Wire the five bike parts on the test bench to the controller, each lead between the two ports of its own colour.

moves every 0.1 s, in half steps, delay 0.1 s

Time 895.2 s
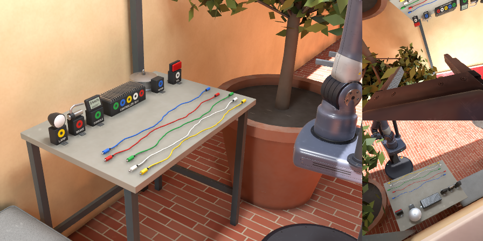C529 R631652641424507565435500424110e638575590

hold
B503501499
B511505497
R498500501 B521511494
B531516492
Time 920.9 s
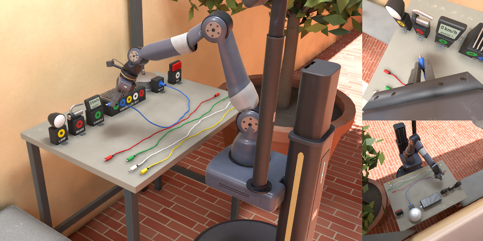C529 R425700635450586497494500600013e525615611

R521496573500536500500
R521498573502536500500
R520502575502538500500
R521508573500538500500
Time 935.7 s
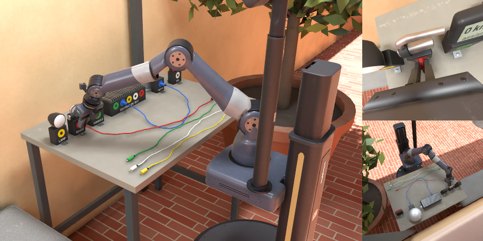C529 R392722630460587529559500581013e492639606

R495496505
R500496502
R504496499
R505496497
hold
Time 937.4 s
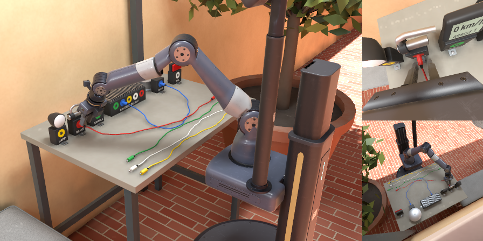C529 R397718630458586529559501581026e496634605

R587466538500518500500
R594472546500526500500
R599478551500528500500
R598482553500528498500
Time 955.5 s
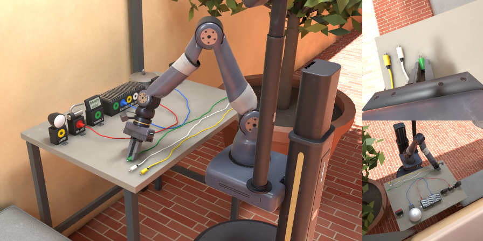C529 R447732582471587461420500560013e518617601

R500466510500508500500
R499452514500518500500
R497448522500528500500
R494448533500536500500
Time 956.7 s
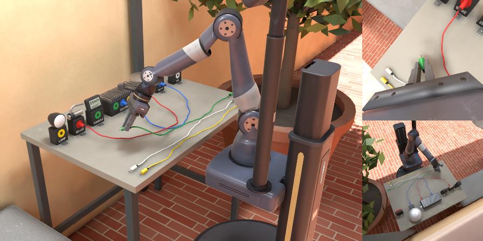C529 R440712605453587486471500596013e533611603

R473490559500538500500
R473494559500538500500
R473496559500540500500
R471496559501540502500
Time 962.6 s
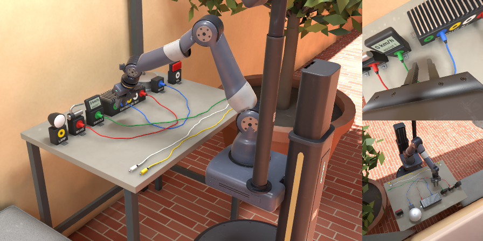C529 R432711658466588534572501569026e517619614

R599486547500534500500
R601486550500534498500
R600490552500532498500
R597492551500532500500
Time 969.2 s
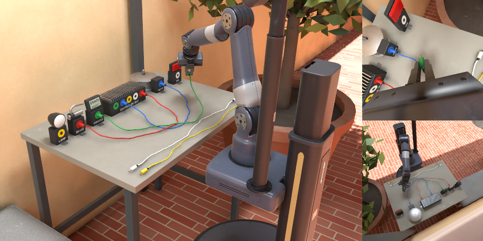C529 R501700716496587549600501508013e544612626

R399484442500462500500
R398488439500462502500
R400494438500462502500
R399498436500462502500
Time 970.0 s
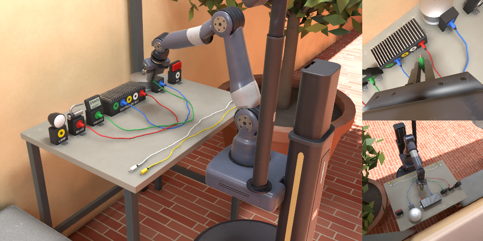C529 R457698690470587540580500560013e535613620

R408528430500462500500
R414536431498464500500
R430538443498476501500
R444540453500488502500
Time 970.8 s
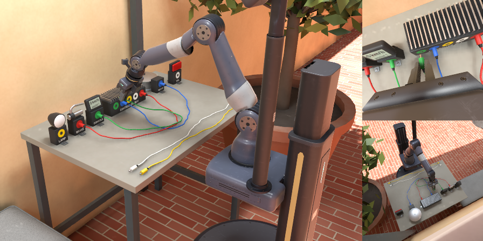C529 R430712669460587529559500581013e519620620

hold
R502498500
hold
hold
R504498501
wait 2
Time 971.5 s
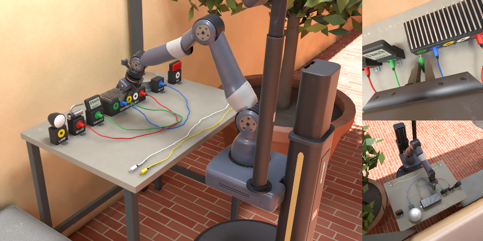C529 R430712669460587529559500581013e518620620

hold
R501518502
R499536504
R495542505
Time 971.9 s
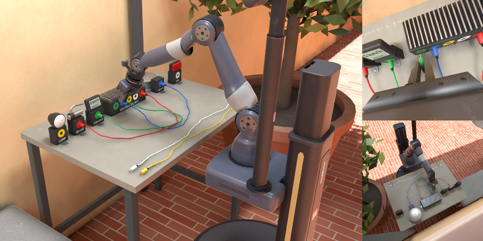C529 R430715670460587529559500581013e518620620

R494538507
R494528507
R494516507
R493508504
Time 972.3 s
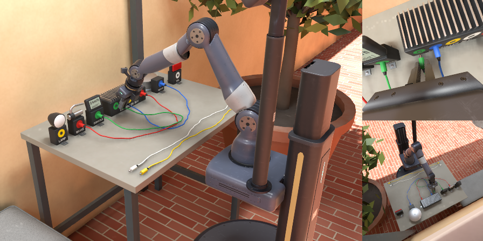C529 R428722671460587529559500581013e513624623

R492500506
R490498508
R487498511
R484496513501500502500
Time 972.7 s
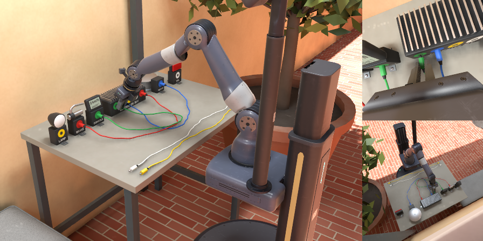C529 R426723673460587529559500581013e511625624

R484496513
R482496514
R482496514
R487496511
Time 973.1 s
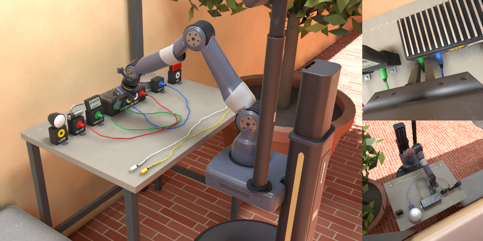C529 R424723674460587528559500581013e510627625

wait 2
R492496506
R500496502
R502496499
R504496499
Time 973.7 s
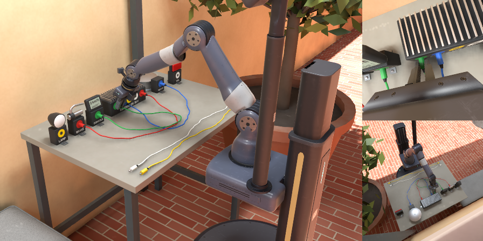C529 R424723674460587529559500581013e510627625

R504496499
hold
hold
R504496499500500500513
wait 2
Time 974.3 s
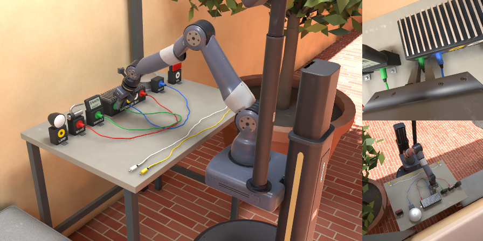C529 R424723674459587529559501581014e511626625

hold
hold
hold
R516484496
R532468494
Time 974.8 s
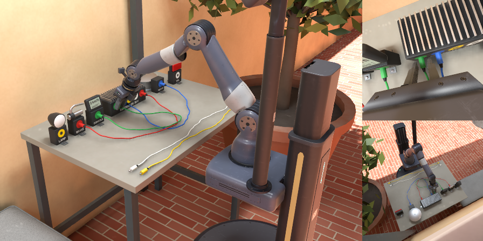C529 R425722673459587529559501581026e511626625

R556460498
R575462504
R590466510
R598472514500498500500
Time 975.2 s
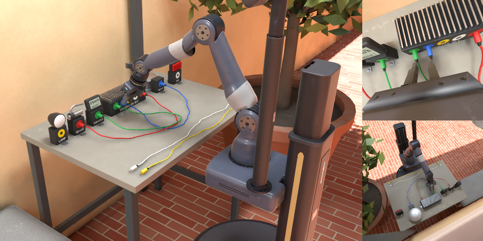C529 R436715673459586529559501581026e521619622

R605478518
R603482517
R604486520
R606488522500500498500
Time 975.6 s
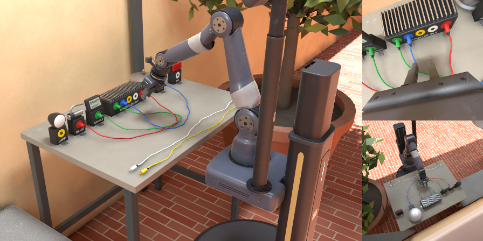C529 R457711676458586529558501582026e536612618

R605492524
R605494524500498498500
R605496524
R605496524
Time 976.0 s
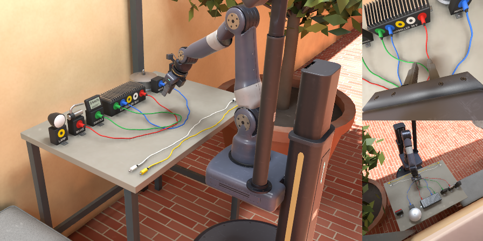C529 R480709680459586529557500582026e548608613

R601498525
R604500528
R602502528498498500500
R602504528
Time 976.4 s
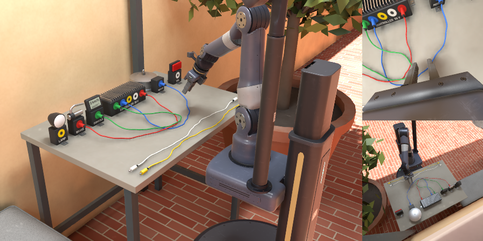C529 R502709685459586529557500582026e556607610

R602506528
R602508528500500498500
R604510530
R603510532500498498500
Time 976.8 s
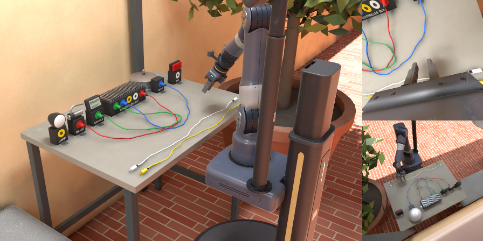C529 R525710691458586528556500583026e559607611

R601512533
R599516533
R598520535
R596524536
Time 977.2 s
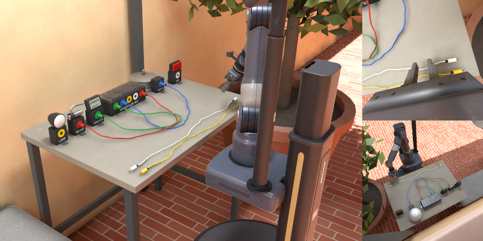C529 R546712698458586528555500584026e564608618

R578528536
R562532534500498498500
R534530527
R512526519
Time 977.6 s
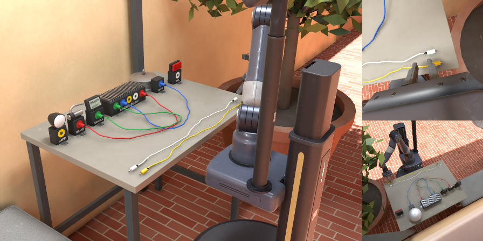C529 R564718705458587527554500584026e571612629

R500516510
hold
hold
hold
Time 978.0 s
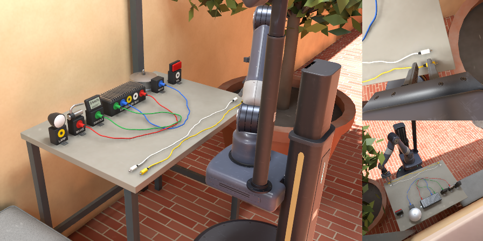C529 R565722708459587528554499584026e572614634

hold
hold
hold
R498500500
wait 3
R494502499500492500496
R490504500500482500500
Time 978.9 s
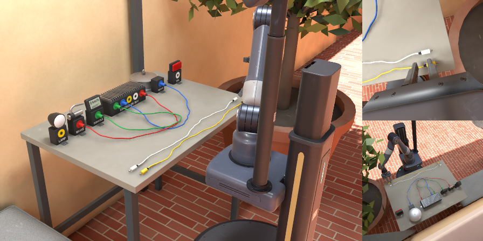C529 R565722708459587528554499584026e572614633

R487508501500474500500
R485512500500468500500
R484516500500464500500
R485516500500466500500
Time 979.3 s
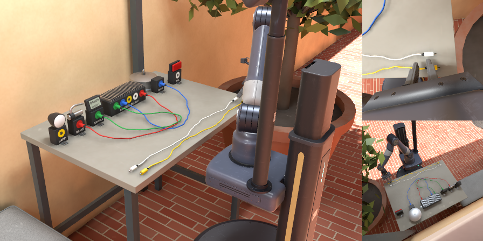C529 R562723708454587520538499593022e573616638

R489514501500472500500
R492514500500476500500
R494522500500486500500
R494530499
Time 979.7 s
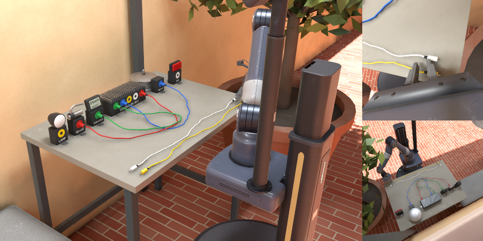C529 R560727708452587509517499599022e573619644

R496526499
R499516498
R507510498
R513508497
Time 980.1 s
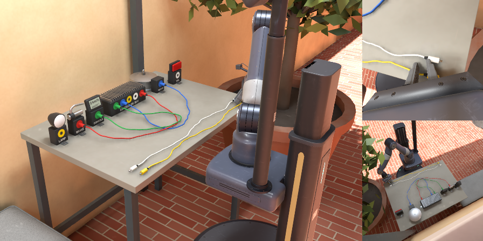C529 R559731708451587508514499599022e574621647

R517508498
R516506500
R513504499
R506502500
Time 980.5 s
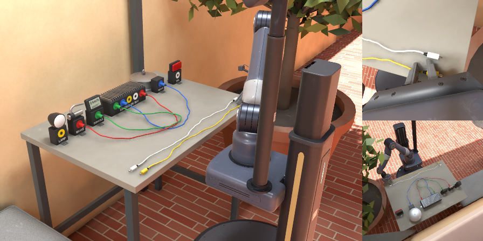C529 R562732708451587508514499599022e576622647

R502504499
hold
R502504499500500498478
hold
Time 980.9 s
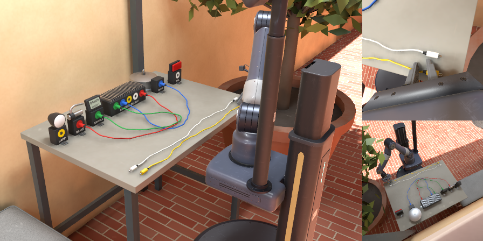C529 R563732708451587508515499599022e576622648

hold
hold
hold
hold
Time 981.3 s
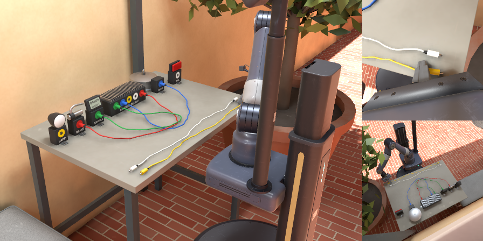C529 R563732707451587508514499599000e576622647

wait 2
R499502504500500500526
R499496504
R500480502
R500462500
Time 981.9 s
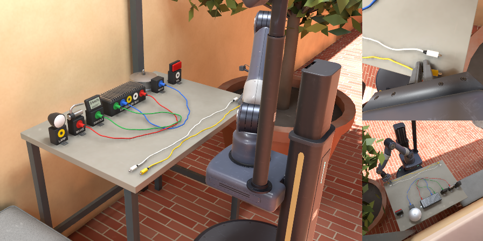C529 R563732708451587507514500599012e576622648

R506452500
R511454499
R511464497
R509476498
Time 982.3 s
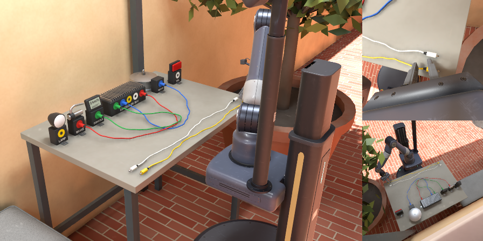C529 R564723708451587508514499599026e575619642

R504488499
hold
hold
R500498500500494500500
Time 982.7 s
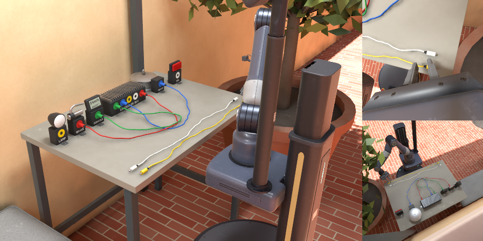C529 R566720707451587508514499599026e575618641

R500496502500486500500
R497494505500476500500
R496494509500468500500
R493496513500464500500
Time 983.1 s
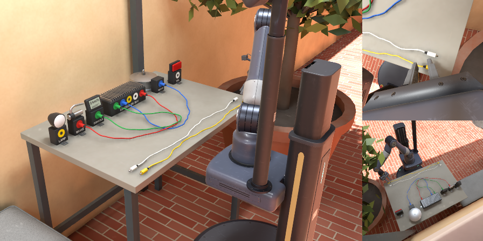C529 R565719708451587503504499600026e575619643

R493498513500462500500
R493500513500462500500
R495500513500462500500
R495500513500462500500
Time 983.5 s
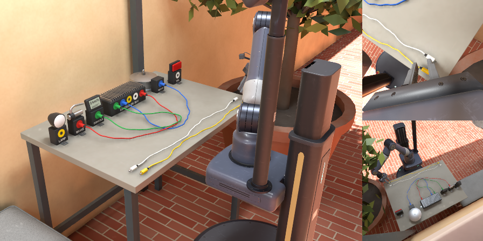C529 R564719711452587489476500597026e575623650

R493500513500462502500
R493502513500462502500
R493504513500462500500
R493504513500464500500
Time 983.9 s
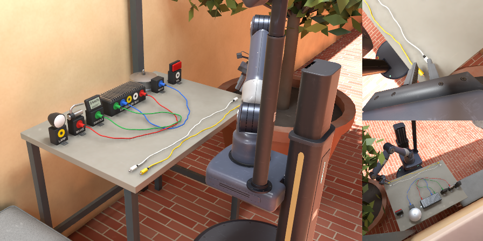C529 R563719714457587475449500586026e574629657

R491504512500464500500
R493504511502466500500
R492504506502472500500
R495504503500480500500
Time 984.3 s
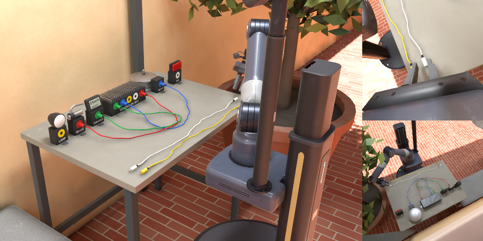C529 R561720717465587465428499569026e571634663

R494506499500486500500
hold
hold
hold
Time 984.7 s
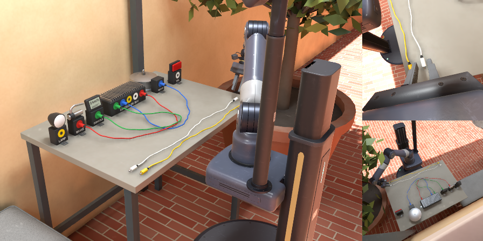C529 R560721717470587461421499561026e570636665

R500500500500500500500
R500502498
R498520493
R496538491500502500500
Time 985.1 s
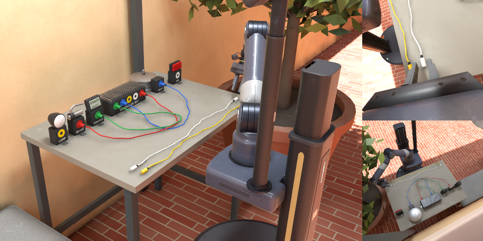C529 R560722717470587461421499561026e570636665

R498542491
R500538494
R499528496
R499518498
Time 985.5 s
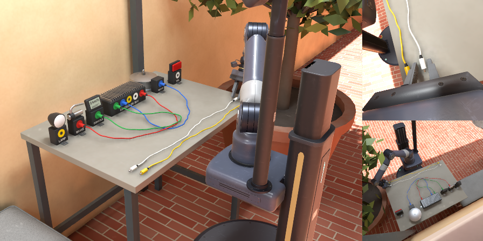C529 R560731716469587461421499561026e570638667

R500510498
hold
R500504498500500500474
hold
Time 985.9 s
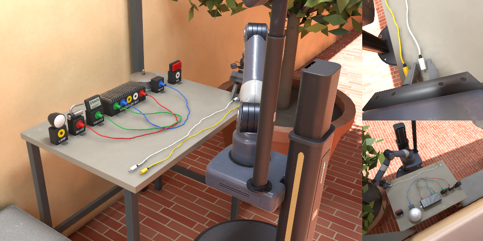C529 R560732716469587461421499561026e570639668

hold
hold
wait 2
R497486503500502500500
R494466507500506500500
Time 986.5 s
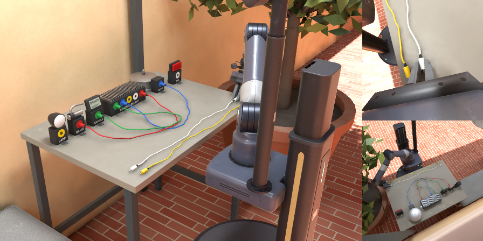C529 R560732716469587461421500561013e570639668

R489450510502518500500
R484446515500528500500
R475448525500534502500
R466452531500538502500
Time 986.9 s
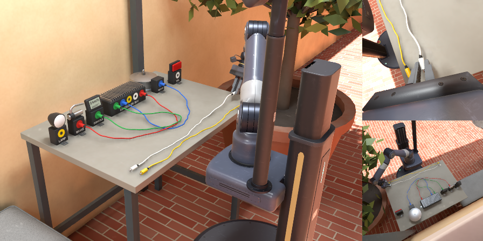C529 R558723718465587465429499571013e570635665

R456460534500538500500
R452468537500538500500
R449474539500540502500
R447478538501538502500
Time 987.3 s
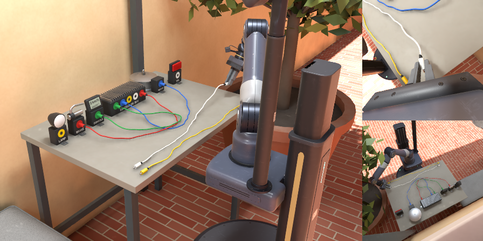C529 R549715726456587476452500588013e568633663

R447482538502538500500
R445486540500538500500
R445490540500538502500
R445492540500540502500
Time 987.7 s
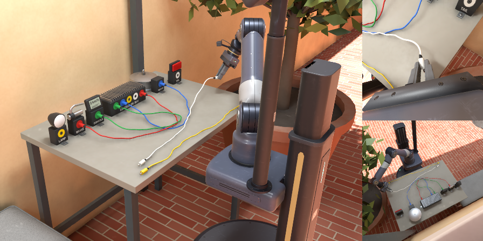C529 R538711735450586490479499598013e564632662

R445494540502540500500
R443496539502538500500
R445498540500538502500
R444498542500540502500
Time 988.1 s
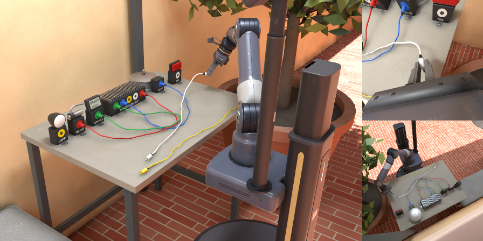C529 R526710744449586505508499600013e559633662

R443500539502540500500
R443500537502538500500
R443502539502538500500
R445504538500538500500
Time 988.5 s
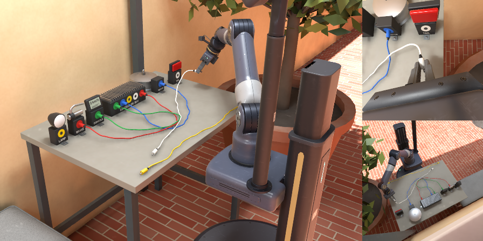C529 R513710753452585519537500593013e553634663

R448504534500532502500
R453502532501522502500
R462504528502512500500
R468504521
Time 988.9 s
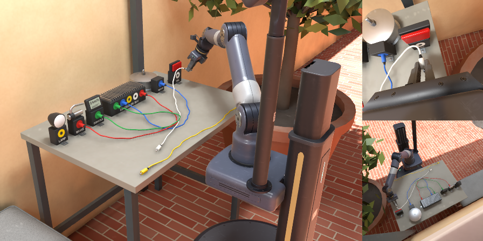C529 R502711761457585530557500582013e546638666

R483502510
hold
hold
R496518499
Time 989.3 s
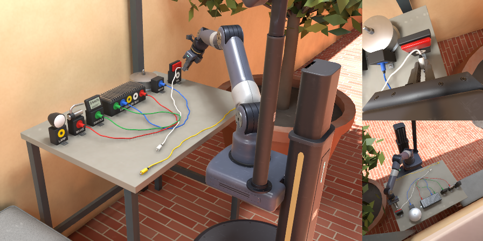C529 R498711765458585531559500581013e544641668

R494536500
R491544502
R491540502
R491532504
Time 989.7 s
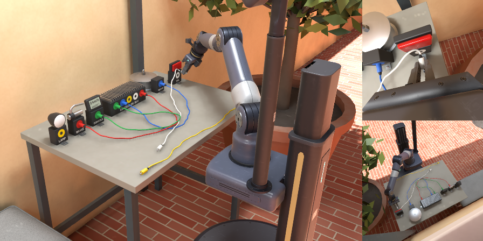C529 R497717765457585531559500581013e543644670

R493520504
R493510504
R490504506
R485500509
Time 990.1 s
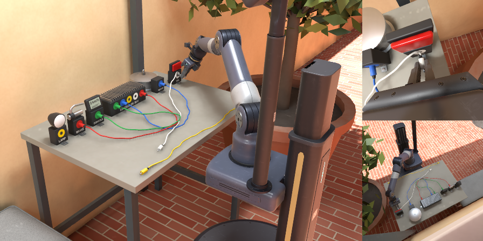C529 R496722766457585531559500581013e542647671

R481500512
R478500513501500502500
R476498515
R473498516
